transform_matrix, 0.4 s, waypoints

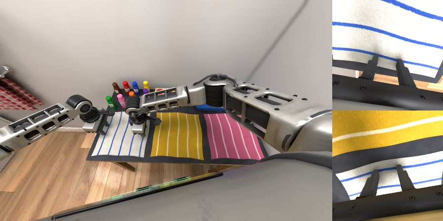R 375 48 780, 0 0 -100, -97 25 0, 40. L 425 247 779, 0 0 -100, -97 25 0, 40. Base. Head -12 55. Camera 111 -15 1313, 56 -12 -82, -21 -98 0
right matrix: -0.246 -0.969 0.000 0.375 -0.969 0.246 -0.001 0.048 0.001 0.000 -1.000 0.780; gripper: 0.040
left matrix: -0.249 -0.968 -0.003 0.425 -0.968 0.249 0.000 0.247 0.001 0.002 -1.000 0.779; gripper: 0.040
base: 0.000 0.000 0.000
head: -0.208 0.960

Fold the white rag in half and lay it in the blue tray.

right matrix: -0.245 -0.969 -0.001 0.375 -0.969 0.245 -0.001 0.048 0.001 0.000 -1.000 0.775
left matrix: -0.250 -0.968 -0.002 0.425 -0.968 0.250 0.000 0.247 0.001 0.002 -1.000 0.774
head: -0.209 0.960
